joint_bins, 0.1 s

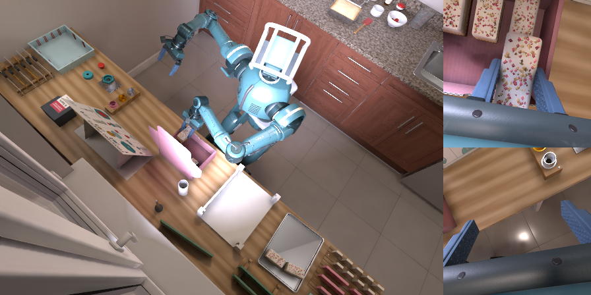R joints 91 100 -64 130 -90 82 31, 374 -397 272, 55 1 -83, 1 -100 0, 110. L joints 85 0 -89 96 -121 100 107, 444 -68 121, 44 10 -89, 25 -97 1, 43. Torso joints 370. Base. Camera 816 514 1357, -35 -30 -89, -82 56 14

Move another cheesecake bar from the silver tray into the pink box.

128 128 128 128 128 128 128 255 126 128 126 128 126 127 129 93 128 128 128 128
